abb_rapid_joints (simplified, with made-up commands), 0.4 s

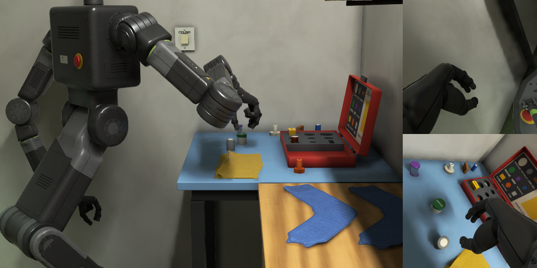R joints 18 53 -33 132 23 -87 62, 385 -260 888, 0 0 -100, 98 -21 0, 39, tips 15 19 124, 23 74 125, 6 74 125, -10 40 66, -22 39 59. L joints -30 20 -37 58 -112 -47 152, 71 254 488, 28 5 -96, -95 -16 -28, 16, tips 15 -31 124, 23 -62 125, 7 -63 125, -10 -40 66, -21 -39 59. Torso joints 327. Base. Camera -880 -1613 1274, 61 76 -22, 78 -63 -2
T_ROB_R: MoveAbsJ [18.2,53.4,-33.1,131.5,22.9,-87.5,61.7], v10, fine, tool0;
T_ROB_R: g_MoveTo 39.4;
T_ROB_R: Set_thumb [14.7,19.4,124.2];
T_ROB_R: Set_index [23.3,73.7,124.9];
T_ROB_R: Set_middle [6.2,74.0,124.9];
T_ROB_R: Set_ring [-9.9,40.1,66.2];
T_ROB_R: Set_little [-21.6,39.4,59.4];
T_ROB_L: MoveAbsJ [-30.5,19.8,-37.4,57.9,-111.7,-46.6,152.3], v10, fine, tool0;
T_ROB_L: g_MoveTo 16.3;
T_ROB_L: Set_thumb [14.9,-31.3,124.1];
T_ROB_L: Set_index [23.4,-62.3,125.4];
T_ROB_L: Set_middle [6.5,-62.8,125.4];
T_ROB_L: Set_ring [-9.7,-40.1,65.7];
T_ROB_L: Set_little [-21.1,-39.0,59.5];
Set_torso [327.3];
Set_base [0.0,0.0,0.0];

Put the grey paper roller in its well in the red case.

T_ROB_R: MoveAbsJ [13.3,53.7,-37.1,135.4,18.6,-82.6,59.1], v150, fine, tool0;
T_ROB_R: g_MoveTo 39.6;
T_ROB_R: Set_thumb [14.8,19.3,124.2];
T_ROB_R: Set_index [23.2,73.8,124.8];
T_ROB_R: Set_middle [6.2,74.1,124.8];
T_ROB_R: Set_ring [-9.9,40.1,66.3];
T_ROB_R: Set_little [-21.4,39.4,59.0];
T_ROB_L: MoveAbsJ [-30.5,19.8,-37.4,57.9,-111.6,-46.5,152.3], v10, fine, tool0;
T_ROB_L: g_MoveTo 16.7;
T_ROB_L: Set_thumb [15.4,-31.2,124.9];
T_ROB_L: Set_index [23.4,-62.4,124.6];
T_ROB_L: Set_middle [6.5,-63.4,125.8];
T_ROB_L: Set_ring [-9.8,-40.1,65.5];
T_ROB_L: Set_little [-21.6,-38.9,59.5];
